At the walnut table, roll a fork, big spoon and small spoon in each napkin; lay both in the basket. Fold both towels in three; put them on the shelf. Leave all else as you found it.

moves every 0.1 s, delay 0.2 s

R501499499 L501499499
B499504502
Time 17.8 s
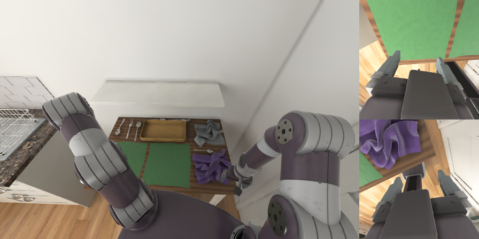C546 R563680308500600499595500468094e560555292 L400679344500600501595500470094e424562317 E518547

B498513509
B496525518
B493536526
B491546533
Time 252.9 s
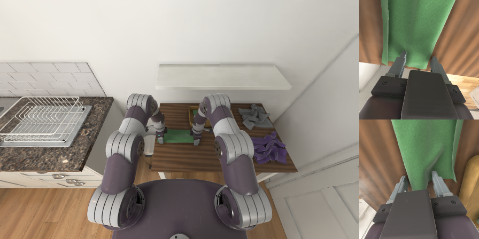C552 R525712368500600500501500600065e530592338 L465711373500600500500500400065e460593340 E500552

L500499499
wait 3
R500500499 L500500499
hold
R500500499500499500493 L500500499501500500493
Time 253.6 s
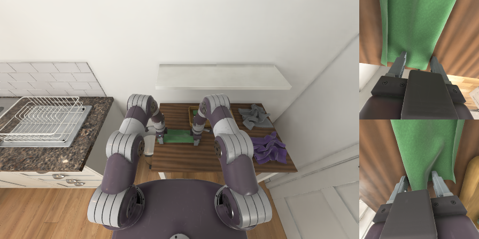C552 R525713368500600500501500600065e530592338 L465712373500600500500500400065e460593340 E500552

hold
hold
hold
R500500499501500500493 L500500499500500500492
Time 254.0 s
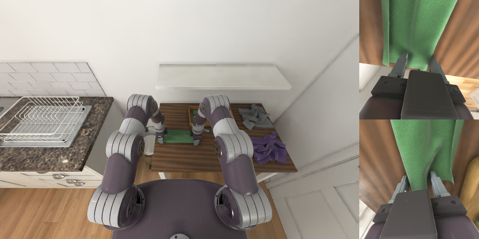C552 R525714368500600500500500600058e530593338 L465712373500600501500501400058e460594340 E500552

R500500500
L500500499
R500500499 L500500499
hold
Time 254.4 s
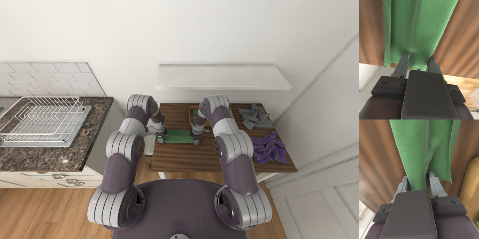C552 R525714368500600501500499600051e530593338 L465712373500600501500501400050e460594340 E500552

R500500499 L500500499
hold
hold
R500501499 L500501499
hold
R500500499 L500500499
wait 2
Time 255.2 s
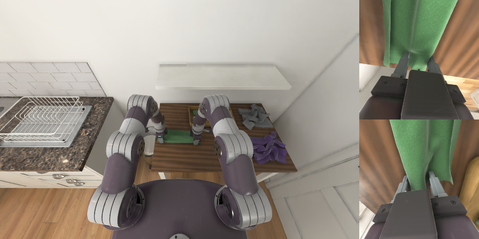C552 R525714368500600501500499600051e530593339 L465713374500600501500501400050e460594340 E500552

hold
R500500499499500500492 L500500499499500500493
hold
L500500498
hold
R500500499500500500493 L500500498500501500493
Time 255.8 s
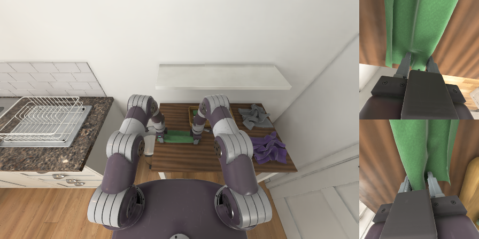C552 R525714368500600500500500600043e530593339 L465713374500600500500500400043e460594340 E500552

hold
R500500500500500500493 L500500499500500500492
hold
hold
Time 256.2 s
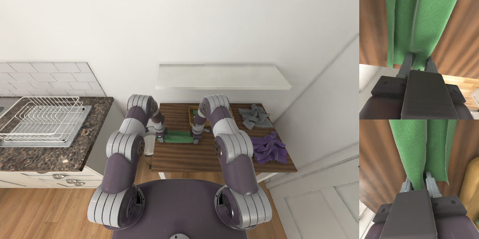C552 R524714368500600500500500600029e530593339 L465713373500600500499500400028e460594340 E500552

hold
R500500500500500500493 L500500499500500500493
hold
L500500498
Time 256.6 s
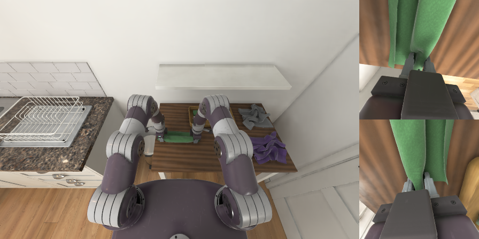C552 R524714369500600500500500600021e530593339 L465713373500600501499501400021e460594340 E500552

hold
R500499500500500500493 L500500499500500500493
L500500499
R500500500500500500494 L500500499500500500494
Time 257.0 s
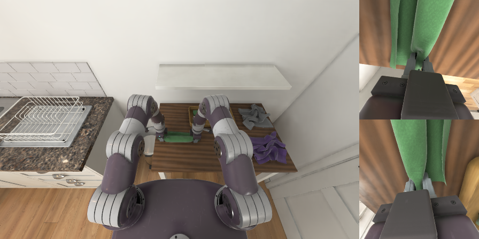C552 R524714369500600500500500600015e530593339 L465713373500600501499501400015e460594340 E500552

hold
R500500499500500500497 L500500498
hold
L500500499500500500497
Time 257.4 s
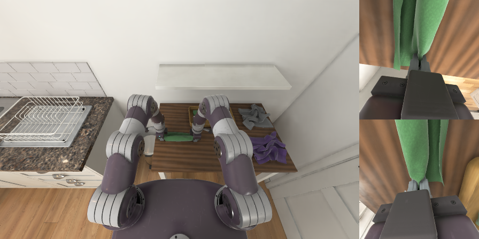C552 R524714369500600500500500600008e530593339 L465713373500600501499501400009e460594340 E500552

L500500499500500500497
R501500500500500500497 L500500499500500500497
hold
hold
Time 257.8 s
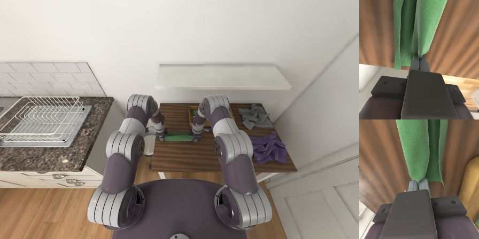C552 R524714369500600500500500600007e530593339 L465713373500600501499501400006e460594340 E500552

R500500499
hold
hold
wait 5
R500499499 L500498499
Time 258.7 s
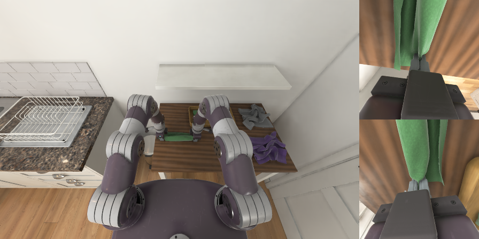C552 R524714369500600500500500600007e530593339 L465713373500600501499501400006e460594340 E500552

R500497499 L500497499
R500494499 L500494499
R500491499 L500491499
R500489499 L500489499
R500488499 L500489499
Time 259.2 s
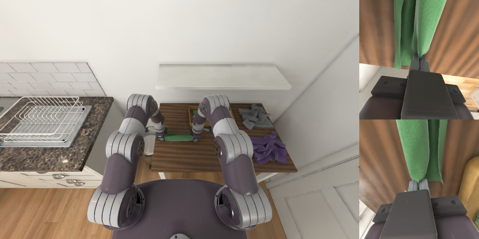C552 R524713369500600500500500600007e530592338 L465711373500600501499501400006e460593339 E500552

R500487499500501500500 L500488499
R499488499 L500488498499500501500
R499488499 L501488499
R500488499 L501489500
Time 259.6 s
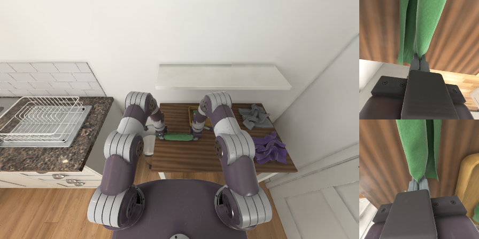C552 R524708369500600500500500600007e530588337 L465707373500600501499501400006e460589338 E500552

R500489499 L501489499
R500491499 L500490499
R500493499 L500493499
R500495500 L500495499500499500500
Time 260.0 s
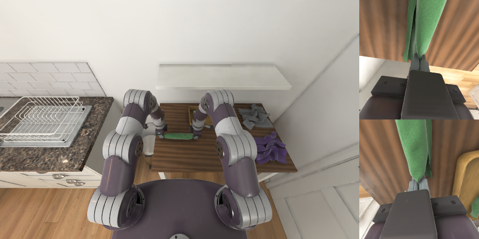C552 R524703369500600500501500600007e530584336 L465702373499600500499500400006e460585337 E500552

R499497500
hold
hold
hold
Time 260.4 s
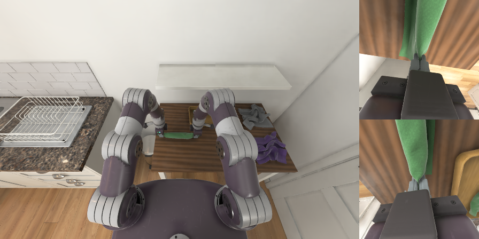C552 R524702369500600500501500600007e530583335 L465700373499600500500500400006e460584337 E500552

hold
hold
hold
hold
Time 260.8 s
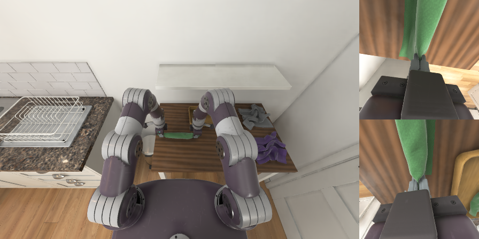C552 R524702369500600500501500600007e530583335 L465700373499600500500500400006e460584336 E500552

R500497499 L500497499
R500495499 L500495499
R500493499 L500493499
R500491499 L500491499
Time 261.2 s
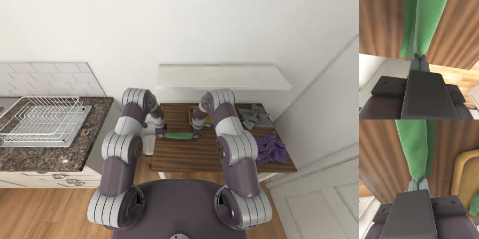C552 R524701369500600500501500600007e530583335 L465700373499600500500500400006e460583336 E500552

R500489499 L500490498
R500488499 L500489498500501499500
R500489500 L500489499
R500491500 L500490499
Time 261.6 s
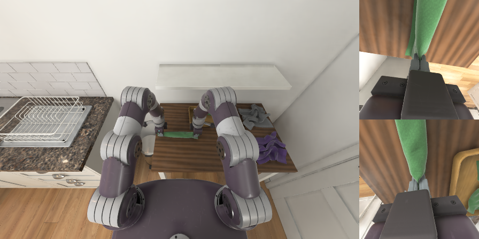C552 R524698369500600500501500600007e530580334 L465697373499600500500500400006e460581335 E500552

R500493500 L500492499
R500495499 L500495499
R500497499 L500497499
R500498499
